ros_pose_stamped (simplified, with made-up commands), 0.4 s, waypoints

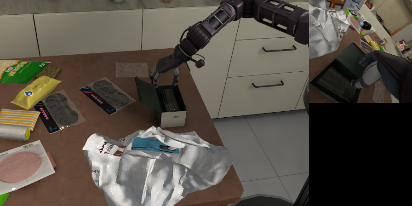R 543 -157 920, 1 -5 -100, 96 27 -1, 51, tips 13 8 105, 18 72 105, 4 71 105, -11 72 102, -23 76 92. Base. Camera 528 873 1720, 3 -76 -65, -99 -9 6
pose: {position: {x: 0.5431, y: -0.1575, z: 0.9205}, orientation: {x: 0.605, y: 0.796, z: -0.017, w: 0.017}}
gripper: {position: 0.0507}
thumb: {thumb_x: 0.0125, thumb_y: 0.0082, thumb_z: 0.1045}
index: {index_x: 0.0176, index_y: 0.0719, index_z: 0.1053}
middle: {middle_x: 0.0036, middle_y: 0.0712, middle_z: 0.1053}
ring: {ring_x: -0.0108, ring_y: 0.0721, ring_z: 0.1023}
little: {little_x: -0.0234, little_y: 0.0756, little_z: 0.0915}
base: {forward: 0.0000, left: 0.0000, turn_left: 0.000}

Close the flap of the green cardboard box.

pose: {position: {x: 0.6041, y: -0.1327, z: 0.9290}, orientation: {x: 0.605, y: 0.796, z: -0.012, w: 0.011}}
gripper: {position: 0.0520}
thumb: {thumb_x: 0.0121, thumb_y: 0.0069, thumb_z: 0.1046}
index: {index_x: 0.0176, index_y: 0.0716, index_z: 0.1053}
middle: {middle_x: 0.0035, middle_y: 0.0705, middle_z: 0.1053}
ring: {ring_x: -0.0108, ring_y: 0.0719, ring_z: 0.1023}
little: {little_x: -0.0235, little_y: 0.0743, little_z: 0.0913}
base: {forward: -0.0002, left: 0.0006, turn_left: -0.001}
